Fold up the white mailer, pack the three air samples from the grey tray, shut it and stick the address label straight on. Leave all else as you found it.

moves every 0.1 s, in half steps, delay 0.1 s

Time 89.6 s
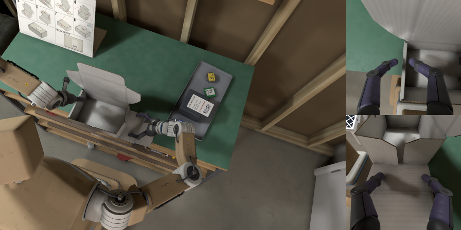C568 R483802355421556525529500596086t500447646i500550646e538743285 L415779378511590542599494487024t500521646i500480647e367687365

L498496498458418478500e473504509
L498498498458418478500e469502508
L496496498459418476500
L496496498459418476500
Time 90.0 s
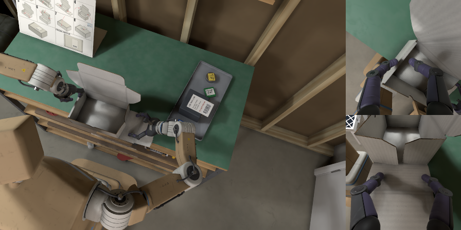C568 R483802355421556525529499596086t500447646i500550646e538742285 L415778377509598518586484548024t500521646i500480647e360688367

L496498499459418476500
L496506498464430481500
L496516498474448486500
L498520498485470490500
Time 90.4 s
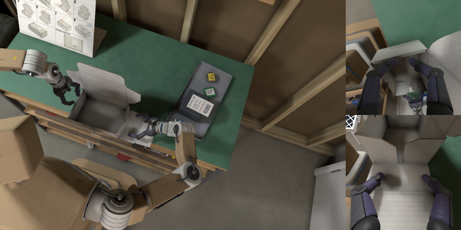C568 R483802355421556525529500596086t500447646i500550646e538742285 L415779376520598497542494591024t500521646i500480647e349696370

L498516498495490495500
L498512498
L500510498
L500512498
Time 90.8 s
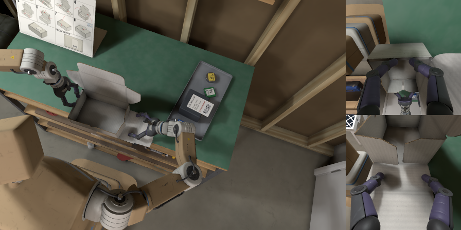C568 R483802355421556525529500596086t500447646i500550646e538742285 L415782376525596493529499596024t500521646i500480646e346700371

Li500501500
Lt500496499i500506499
Lt500492497i500513496
Lt500487495i500520493
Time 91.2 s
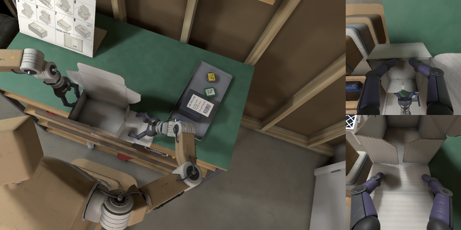C568 R483802355421556525529500596086t500447646i500550646e537742285 L415782376526596493529499596022t500520645i500481645e346700371

L499510496
L499510494t500507503i500489504
L499510494t500513506
L499512494t500515507i500486505
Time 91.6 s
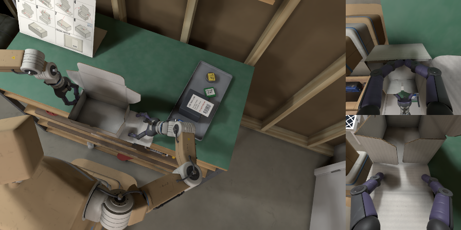C568 R483802355421556525529499596086t500447646i500550646e538742285 L415783376526596494528499596001t500510641i500492642e346701371

R500498498500500500500 L500498498500500500500t500517507i500486505
R500498500 Lt500518507i500486505
Lt500516505i500488504
L500506498t500514504i500490503
